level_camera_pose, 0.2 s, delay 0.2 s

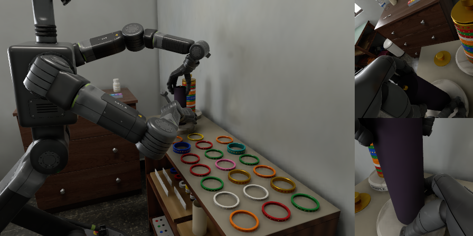R 11 431 1164, -25 71 66, 86 -16 49, 96, tips 16 -13 121, 21 105 125, 4 105 125, -12 105 122, -28 103 103. L 13 288 1172, 0 100 0, 82 0 -58, 52, tips 15 -15 124, 21 -82 125, 4 -82 126, -12 -77 122, -27 -79 109. Base. Camera 475, 0 34 94, 100 1 0
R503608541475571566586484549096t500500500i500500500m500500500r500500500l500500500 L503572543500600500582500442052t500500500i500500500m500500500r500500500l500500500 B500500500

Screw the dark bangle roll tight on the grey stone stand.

R502609541475572565586485549096t495498499r498496501 L503572543500600500527500404037t500482497i500510499m501510498r500501500l500501500
